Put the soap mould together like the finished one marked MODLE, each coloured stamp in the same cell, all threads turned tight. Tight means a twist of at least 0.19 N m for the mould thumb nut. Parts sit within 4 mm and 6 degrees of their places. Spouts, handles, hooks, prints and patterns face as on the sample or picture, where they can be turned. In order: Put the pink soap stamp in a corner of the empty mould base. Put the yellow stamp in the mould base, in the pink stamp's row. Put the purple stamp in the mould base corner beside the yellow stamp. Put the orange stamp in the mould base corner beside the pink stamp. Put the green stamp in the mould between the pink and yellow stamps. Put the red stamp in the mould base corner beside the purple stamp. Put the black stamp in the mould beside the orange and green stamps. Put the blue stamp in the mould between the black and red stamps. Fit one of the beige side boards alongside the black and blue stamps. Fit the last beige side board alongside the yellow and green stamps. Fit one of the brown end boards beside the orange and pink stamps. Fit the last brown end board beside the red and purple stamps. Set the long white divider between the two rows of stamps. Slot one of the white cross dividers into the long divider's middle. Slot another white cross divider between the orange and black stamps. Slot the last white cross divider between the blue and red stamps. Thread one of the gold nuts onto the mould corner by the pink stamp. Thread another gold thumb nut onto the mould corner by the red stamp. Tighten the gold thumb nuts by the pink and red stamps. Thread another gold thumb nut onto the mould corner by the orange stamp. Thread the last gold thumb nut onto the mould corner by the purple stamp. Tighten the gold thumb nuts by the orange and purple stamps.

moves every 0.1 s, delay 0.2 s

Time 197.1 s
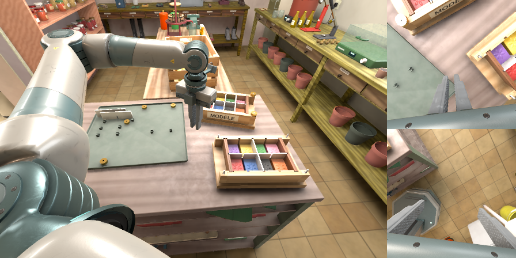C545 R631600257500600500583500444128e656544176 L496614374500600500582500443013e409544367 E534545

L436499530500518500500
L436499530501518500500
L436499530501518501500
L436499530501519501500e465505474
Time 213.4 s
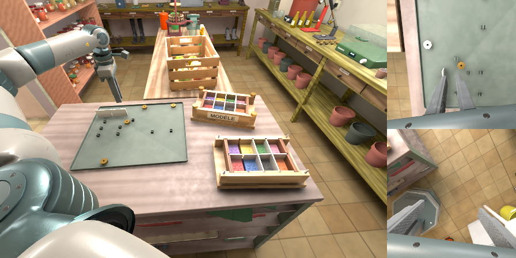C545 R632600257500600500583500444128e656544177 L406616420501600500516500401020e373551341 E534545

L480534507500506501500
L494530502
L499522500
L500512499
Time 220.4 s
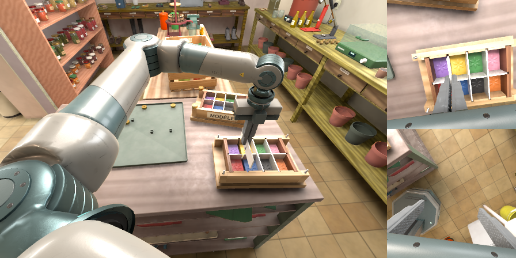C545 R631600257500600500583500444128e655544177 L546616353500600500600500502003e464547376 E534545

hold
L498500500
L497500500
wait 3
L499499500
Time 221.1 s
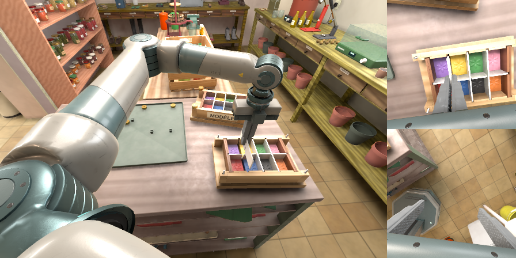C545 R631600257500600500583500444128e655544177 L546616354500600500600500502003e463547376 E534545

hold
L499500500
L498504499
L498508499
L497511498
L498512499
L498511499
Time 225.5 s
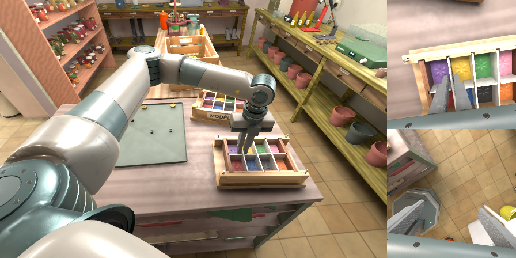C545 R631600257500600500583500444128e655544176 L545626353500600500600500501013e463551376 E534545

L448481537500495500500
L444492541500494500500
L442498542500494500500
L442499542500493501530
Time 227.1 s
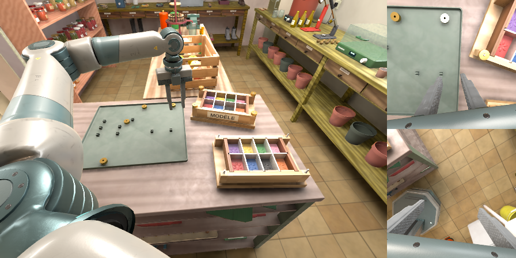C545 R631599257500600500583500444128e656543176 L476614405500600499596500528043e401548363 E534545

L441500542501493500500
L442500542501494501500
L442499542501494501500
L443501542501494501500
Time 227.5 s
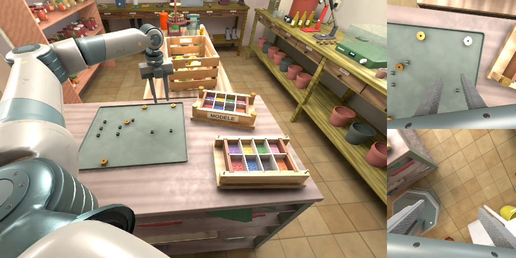C545 R631600257500600500583500444128e656543176 L455615421501600499593500536043e395549360 E534545

L444505542501494500500
L452519535501495500500
L466536525501496500500e507509505
L481548513
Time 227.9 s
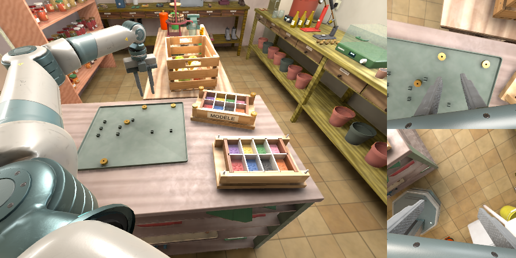C545 R631600257500600500583500444128e656543176 L439616433501600499591500542043e396551360 E534545

L492549506501499501500
L498540501
L500528499
L501517498
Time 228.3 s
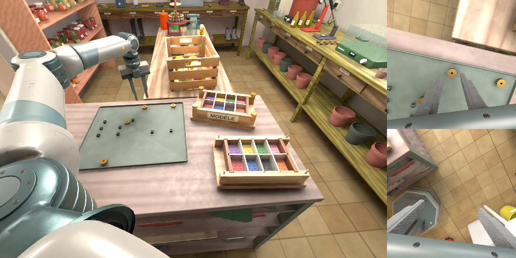C545 R631600257500600500583500444128e656543176 L432631438500600499590500544043e397555361 E534545

hold
hold
L500499499
hold
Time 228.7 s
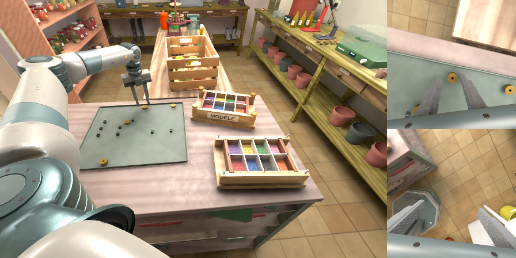C545 R631600257500600500583500444128e656543176 L432637438500600500590500544043e398556361 E534545

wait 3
L501498499
hold
hold
L501502498
L501506497
L501512497
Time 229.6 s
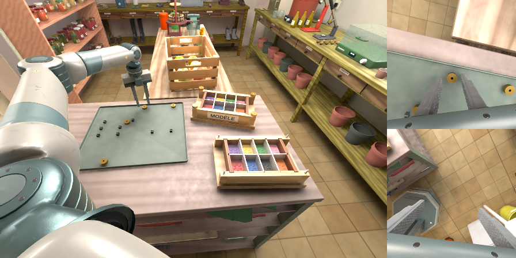C545 R631600257500600500583500444128e656543176 L432637438500600500590500544043e398556361 E534545

L501516498
L501515498
L500511499
L500505499
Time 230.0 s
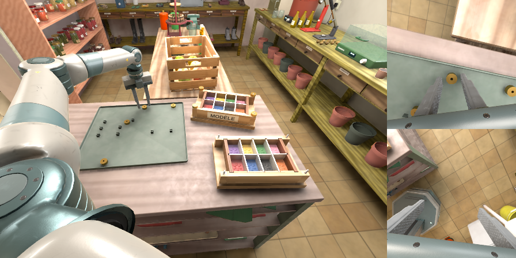C545 R631600257500600500583500444128e656543176 L432641438500600500590500544043e398558361 E534545

hold
L500500499
L500499499500500500460
L500499499500500500460
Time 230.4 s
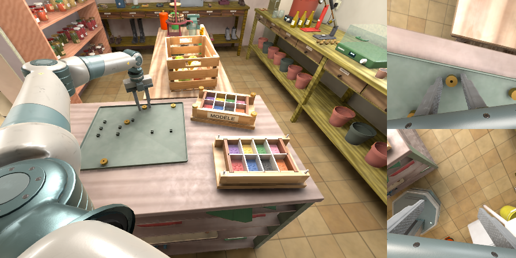C545 R631600257500600500583500444128e656543176 L432643438500600500590500544043e398559361 E534545

L500499499500500500460
L500499499500500500490
L500499499500500500490
L500499499500500500490
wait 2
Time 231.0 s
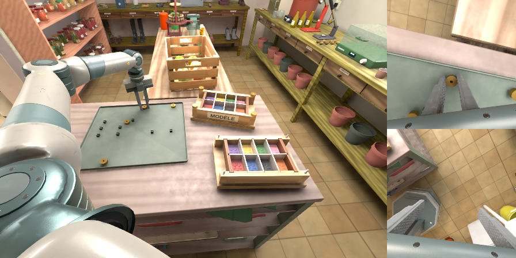C545 R631600257500600500583500444128e656543176 L432643438500600500590500544026e398559362 E534545

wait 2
L500493499
L500485499
L500469499
L501454498500499500500
L508443495500498500500
L518441491500497500500
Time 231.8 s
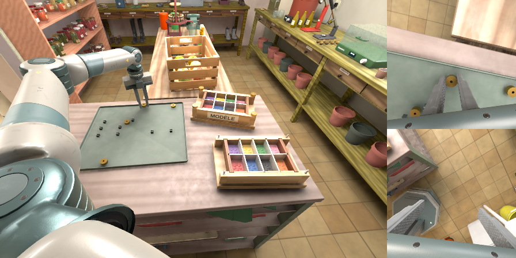C545 R631600257500600500583500444128e656543176 L433633438500600500590500545026e397556361 E534545

Re500499502 L533451484500496500500e504482503
Re501504501 L548464478500495500500
L558478473499494500500
L563488472499493500500
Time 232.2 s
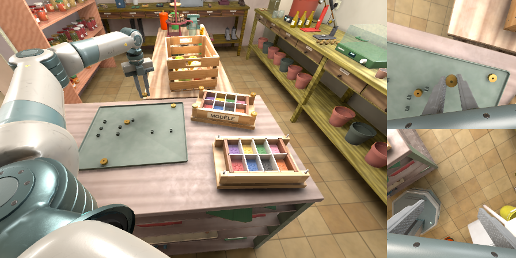C545 R631599257500600500583500444128e656543176 L444618433500600500587500549026e397550361 E534545

L564494471499493500500
L565497471500493500500
L564498471500493500500
L565499471500493499500
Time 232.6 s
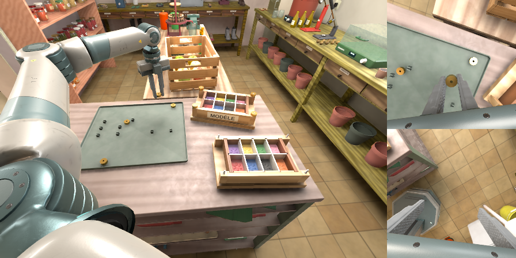C545 R631600257500600500583500444128e656544176 L465616424499600500583500556026e403549364 E534545

L565499471500493499500
L565499471500493499500e537498515
L564499471500493500500e541496515
L564499471500493500500
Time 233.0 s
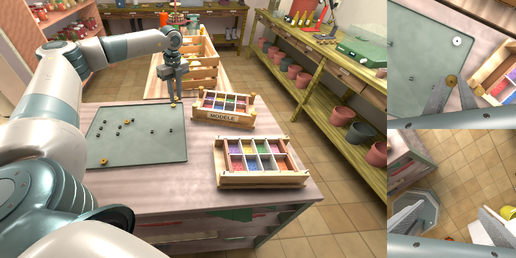C545 R631600257500600500583500444128e656544176 L484616416500600500579500562026e413549369 E534545

L564499471500493500500
L564498471500493499500
L564499471500493499500
L564499471500493499500
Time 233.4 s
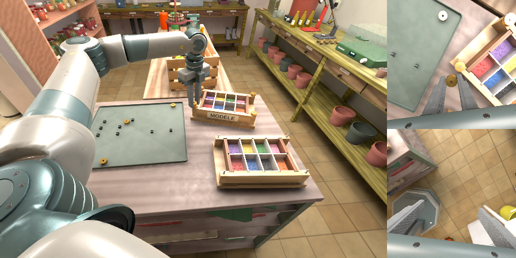C545 R631599257500600500583500444128e655544176 L508616406500600500573500568026e427548373 E534545

L564499471500493500500
L564499471500493500500
L564499471500493500500e560499503
L564499471500493499500e559496500
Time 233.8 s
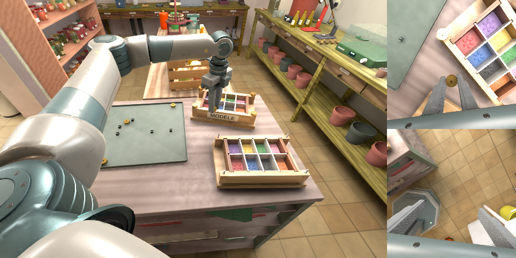C545 R631599257500600500583500444128e655544176 L529616397499600500567500574026e444548376 E534545

L564499471500492499500e560496497
L564499471500492499500e561499494
L564499472500493499500
L564498472500493499500
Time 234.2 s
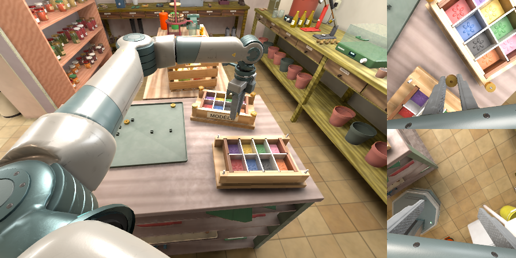C545 R631599257500600500583500444128e655544176 L551615387500600500560500580026e464546376 E534545

L564499472500493499500
L563499472500493500500
L562499472501493500500
L559499473501494500500
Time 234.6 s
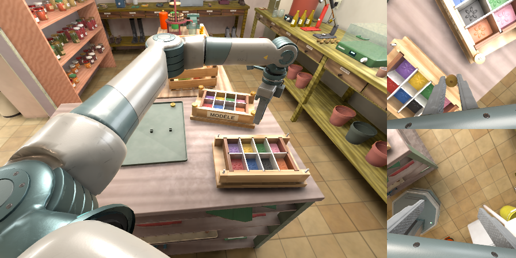C545 R631599257500600500583500444128e655544177 L572615379499600499554501584026e485546371 E534545

L552499476501494499500
L542499481500495499500
L530499486500496499500
L519499491
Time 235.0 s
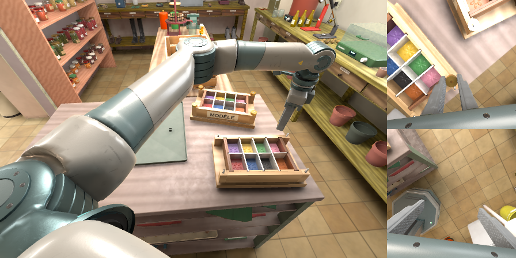C545 R631599257500600500583500444128e655544177 L588615372499600500548500587026e503546364 E534545

L509499495
hold
L500499499
hold
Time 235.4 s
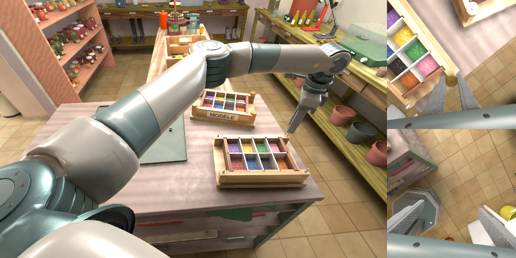C545 R631599257500600500583500444128e655544177 L593615370500600500547500588026e508547361 E534545

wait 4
L497499500
L496499500
hold
hold
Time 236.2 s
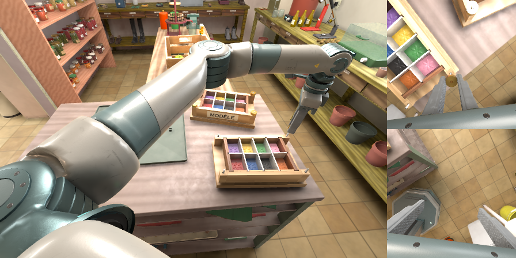C545 R631599257500600500583500444128e655544177 L593615370500600500547500588026e508547361 E534545

hold
hold
L498503499
L498508499
L498512499
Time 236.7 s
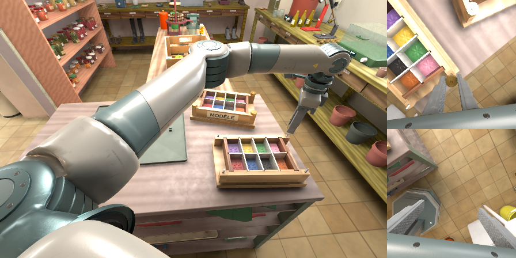C545 R631599257500600500583500444128e655544177 L593616370500600500547500588026e508547361 E534545

L498512499
L498510499
L498508499
hold
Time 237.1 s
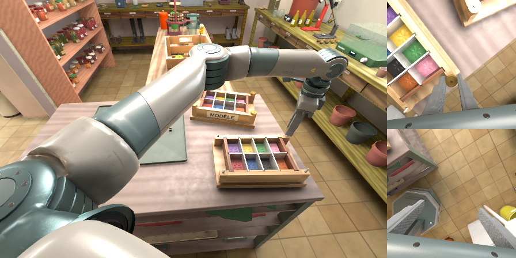C545 R631599257500600500583500444128e655544177 L592620369500600500547500588026e507549361 E534545

hold
L499500500
hold
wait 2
L498498499500483500506
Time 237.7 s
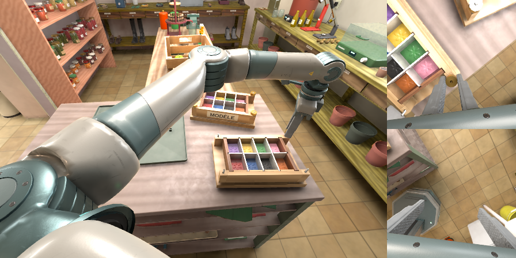C545 R631599257500600500583500444128e655544177 L592621369500600500547500588026e508550361 E534545

L498499499500470500500
L498501500500470500500
L498504500
L498507500
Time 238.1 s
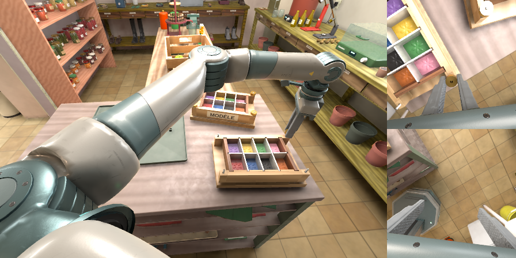C545 R631599257500600500583500444128e655544177 L592621369500600500525500597026e508550361 E534545

L498507499500502500500
L499505499500522500500
L499502500500543500500
L498500500500560500500
